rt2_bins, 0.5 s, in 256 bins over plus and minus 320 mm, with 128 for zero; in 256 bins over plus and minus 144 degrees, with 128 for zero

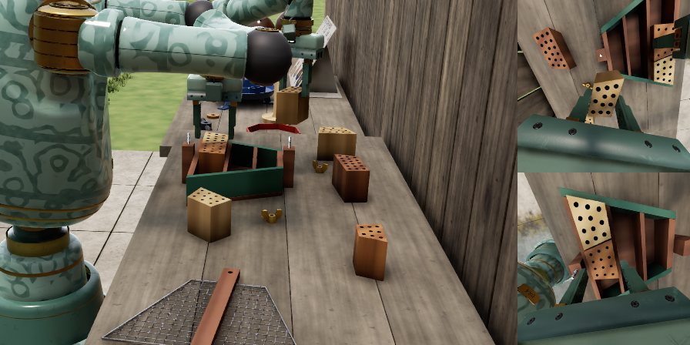R 369 -13 112, 0 0 -100, 96 -28 0, 59. L 547 3 196, 0 -1 -100, -74 67 -1, 42. Base. Camera 65 -1386 518, 27 91 -33, 96 -27 4

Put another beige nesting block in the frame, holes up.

0 143 85 141 128 128 128 112 128 128 128 128 128 128 181 128 128 128
